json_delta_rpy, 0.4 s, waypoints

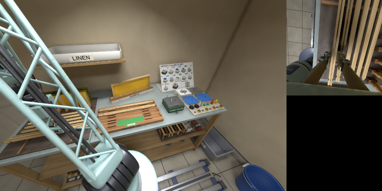R 386 -388 65, -1 0 -100, -2 -100 0, 21. Base. Head -106 37. Camera -42 126 629, -22 -77 -60, -96 27 0

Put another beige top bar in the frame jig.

{"arm": {"position": {"x": -148.1, "y": -5.3, "z": 34.2}, "rotation": {"roll": -0.1, "pitch": -0.3, "yaw": 0.0}, "grip": 0.06}}
